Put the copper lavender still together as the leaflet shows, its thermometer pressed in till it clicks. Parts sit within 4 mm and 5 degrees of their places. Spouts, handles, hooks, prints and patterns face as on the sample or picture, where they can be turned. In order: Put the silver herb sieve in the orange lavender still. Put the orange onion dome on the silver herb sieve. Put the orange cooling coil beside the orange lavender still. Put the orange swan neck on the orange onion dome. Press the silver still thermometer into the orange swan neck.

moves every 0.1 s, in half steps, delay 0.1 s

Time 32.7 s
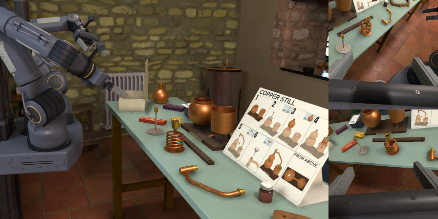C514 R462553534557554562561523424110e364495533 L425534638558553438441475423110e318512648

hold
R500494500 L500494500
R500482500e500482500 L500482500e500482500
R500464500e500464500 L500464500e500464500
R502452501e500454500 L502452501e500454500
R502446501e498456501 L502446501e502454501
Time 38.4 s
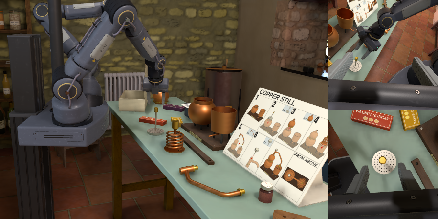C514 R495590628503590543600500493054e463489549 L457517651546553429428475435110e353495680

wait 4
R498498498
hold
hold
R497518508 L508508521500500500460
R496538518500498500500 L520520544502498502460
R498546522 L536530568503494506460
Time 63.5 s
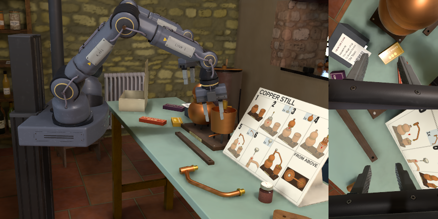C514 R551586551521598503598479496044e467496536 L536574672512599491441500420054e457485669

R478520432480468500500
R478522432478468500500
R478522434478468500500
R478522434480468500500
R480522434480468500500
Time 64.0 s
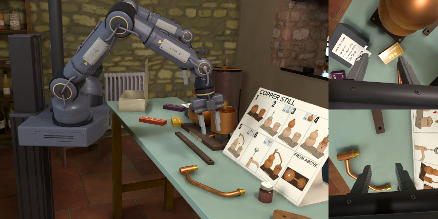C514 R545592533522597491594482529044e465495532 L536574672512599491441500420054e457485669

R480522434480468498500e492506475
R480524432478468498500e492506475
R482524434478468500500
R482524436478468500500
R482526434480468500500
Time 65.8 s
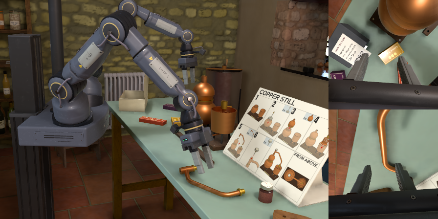C514 R538610497532591472565500576044e465501521 L536574672512599491441500420054e457485669

hold
hold
R507514495500500498500
R517532488
R522546484
R522550484
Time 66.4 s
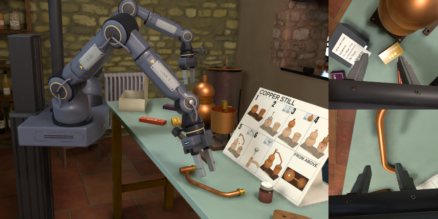C514 R541615496532591473565500576044e469507520 L536574672512599491441500420054e457485669

R515546485
R511538489
R509528493
R507520495
R504512496
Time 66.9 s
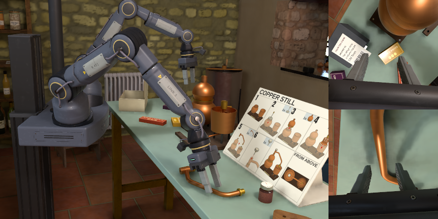C514 R545626493532591473565500576044e474515519 L536574672512599491441500420054e457485669

hold
hold
R498498502500498500460
R498498502500498500460
R498498500500500500460
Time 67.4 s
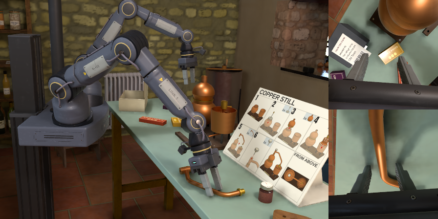C514 R546627492532591473565500576044e474516518 L536574672512599491441500420054e457485669

hold
R498498502500500498471
hold
R498494502 L496496498498500498496
R498472502 L490482483496502496500
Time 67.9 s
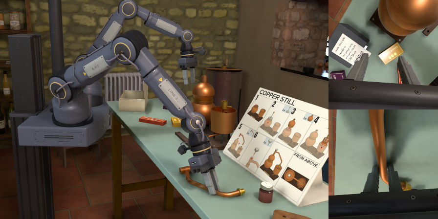C514 R546627492533591473565499576015e474516518 L536574672513599490441500420054e456485669

R497444508500502500500 L483466466493502493500
R491420529508506501500e464456495 L479454452485504489500
R485412555516512502500 L479450444475506484500
R479416568524518502500 L479448444470506481500
R481424576530520505500 L479446442468506479500
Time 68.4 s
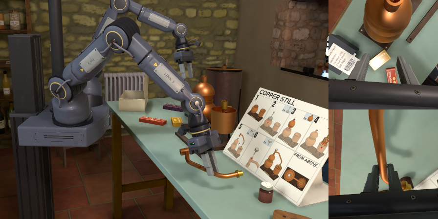C514 R543609501530593479571493570015e465504519 L532563659523594474437494422050e444479674

R481428576532522505500 L479446442468506479500
R480430578534524503500 L480444440468506479500
R480432580534524503500 L479446444470506479500
R480432580534524503500 L479446444470508479500
R480434580532524503500 L479446444470508479500
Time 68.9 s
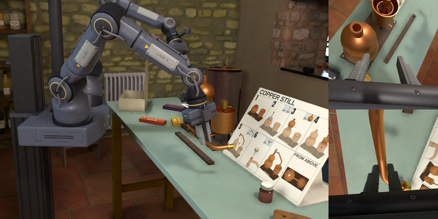C514 R538591522525597501584478550015e456495520 L527548643538576448431486429050e431476681

R482434581532524503500 L479446442468506481500
R482432583534524505500 L477444442468506479500
R480430582534524503500 L477442442468508479500
R480432582532524503500e470482501 L477442442468508479500
R482434579532522503500e472484501 L479446442470506479500
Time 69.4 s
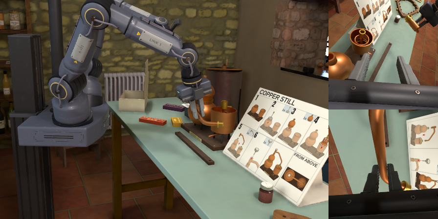C514 R534574543524594523593471522015e447488522 L522534628546551427423481439050e423475686

R482434579534522503500 L482446440470506479500
R482430583534524503500 L482444438468508479500
R480430580532524503500 L484446436468506479500
R482432579532522503500 L488452437472506481500
R482430581532522503500 L496466441481504486500
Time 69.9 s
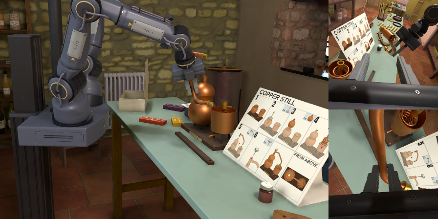C514 R530557564528586543596472493015e439483525 L518521611548520415417480449050e423475686

R484432579532522503500 L503482452491502493500
R482432579528522501500 L502492474
R481432576524518500500
R484442565516510500500 L496496502498500500500
R487458547508504501500
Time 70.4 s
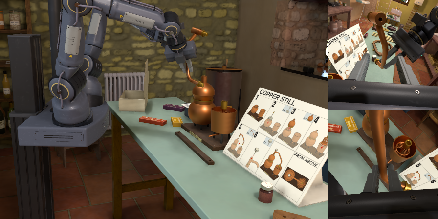C514 R526541583535575556593478471015e432479528 L519518605548515413416480450050e426476685

R494476524504502500500
hold
hold
hold
hold
hold
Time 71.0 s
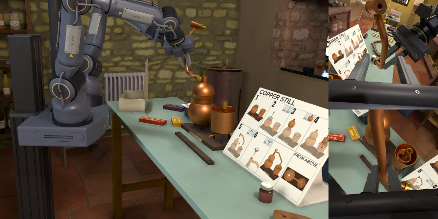C514 R525538586535574557593479470015e431479529 L519518605548515413416480450050e426476685

hold
L498500502
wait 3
L506500478
L514500455500498498500
L521504446
L523504452
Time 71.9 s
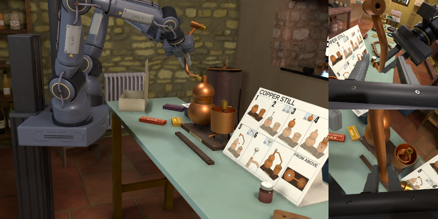C514 R525538586535574557593479470015e431479529 L522519598548515414416481450050e431476682

L518504464
L513504473500500500500
L505502486
hold
hold
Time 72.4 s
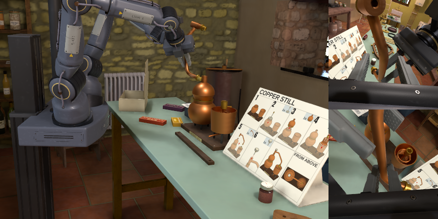C514 R525538586535574557593479470015e431479529 L525520591548515414416481450050e437477679

L496498500500500500460
L498498500500500500460
L498498500500500500460
hold
L496498502500500500460
L496498502500500500470
hold
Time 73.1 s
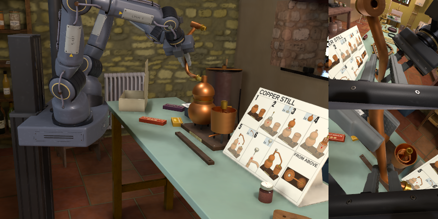C514 R525538586535574557593479470015e431479529 L525520591548515414416481449015e437477679

hold
hold
hold
R498498502500500500525
hold
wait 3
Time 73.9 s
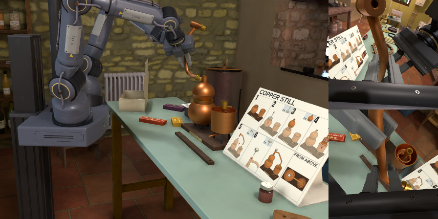C514 R525538586535574557593479470032e431479529 L525520591548516414416480450015e437477679

hold
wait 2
R494492495
R487478485
R479464470
R474456459
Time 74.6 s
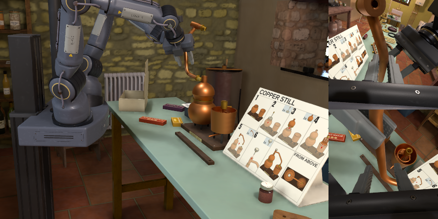C514 R524535584535574557593479470040e427478529 L525520591548516414416480450015e437477679

R467454445
R464462432
R463470426
R465478428
R470482437500500500500
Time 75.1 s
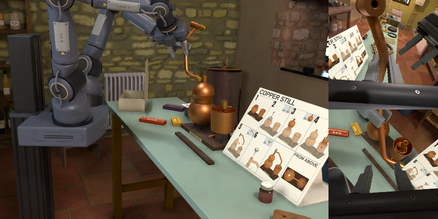C514 R515525568535574557593478470040e415476530 L525520591548515414416481450015e437477679

R476488454
R485492472
hold
hold
hold
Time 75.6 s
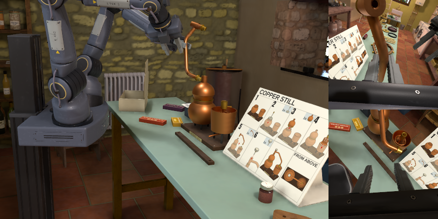C514 R512523559535574557593479470040e412475531 L525520591548516414416480449015e437477679

hold
B500499501
B501493509
B504482524
B508470542
B511459556
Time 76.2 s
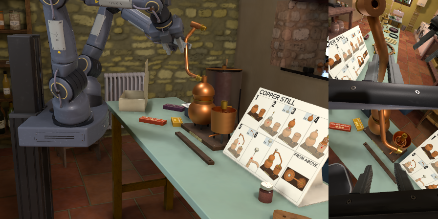C514 R515523560533574558594478474040e420475526 L527520594552515416418480446015e434477675

B513453564
B514450569
B513454565
B511459557
B509468545
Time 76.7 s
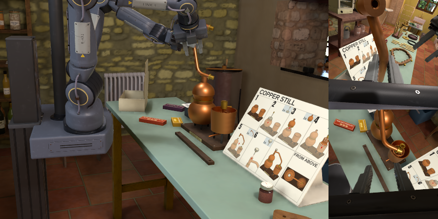C514 R533524564518574565598479497040e447475510 L537520599570516430433481428015e427477659

B506480529
B502492513
hold
hold
hold
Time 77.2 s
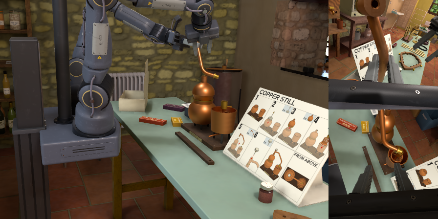C514 R537523568514574566598479504040e453475508 L538520603575515436438480424015e425477655

hold
hold
hold
hold
R504514482500500500528 L507504508496494505500
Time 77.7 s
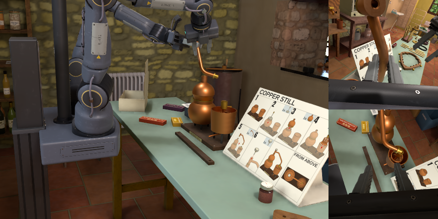C514 R537523568514574566598479504040e453475508 L539520603575516436438481424015e425477655

R516530461499502502500 L517508515493488510500
R526548441498506504500 L523510517489480515500
R530558428496508505500 L519506516485476517500
R533566418495512506500 L515506516483474521500
R536566415495514506500 L515506516483472521500
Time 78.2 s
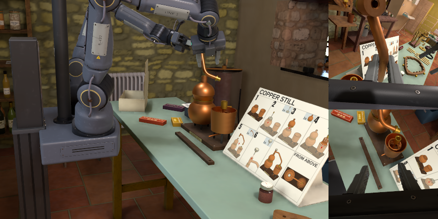C514 R544536552515576563598482499067e459476507 L544523607582521447457464417015e426477654

R536566415493514505500 L516506517483472521500
R536568415492514507500 L516508519483472521500
R535568417492514507500 L514508518483472521500
R535568417495514506500 L514508518483472521500
R534566419495514506500 L513508515483472521500
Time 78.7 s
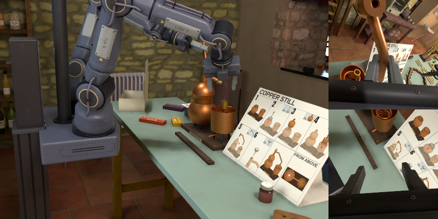C514 R554554530517580557598488487068e470481505 L549526611588532466487446417015e427476652

R534568419492514507500 L514508518483472521500
R534566421492514507500 L512508517483474521500
R534566419493514505500 L511508519483472521500
R534568419495514506500 L511508519483472521500
R534568419495514506500 L511508514483472521500
